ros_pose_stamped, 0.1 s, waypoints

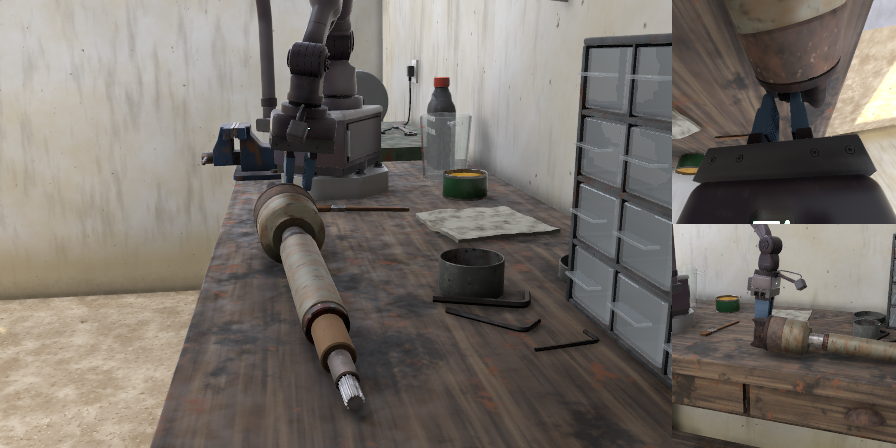R 134 -406 981, -14 1 -99, -82 -56 12, 17. Camera 625 -1290 1169, -42 87 -25, 90 43 -2
pose: {position: {x: 0.1343, y: -0.4056, z: 0.9812}, orientation: {x: 0.881, y: -0.467, z: -0.066, w: 0.031}}
gripper: {position: 0.0169}

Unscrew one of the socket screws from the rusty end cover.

pose: {position: {x: 0.1344, y: -0.4055, z: 0.9806}, orientation: {x: 0.882, y: -0.469, z: -0.043, w: -0.011}}
